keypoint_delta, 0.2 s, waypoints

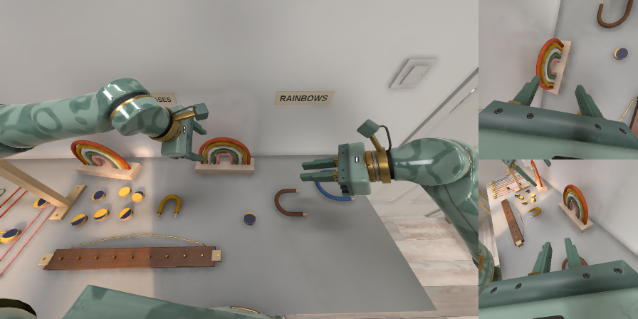R 171 319 249, -75 57 34, 38 -5 92, 26. L -108 309 336, 33 82 47, 1 49 -87, 70. Base. Camera 553, 0 74 67, 100 0 0

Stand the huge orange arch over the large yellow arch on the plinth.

R500500500 L498496492500500499500501499 B500500500
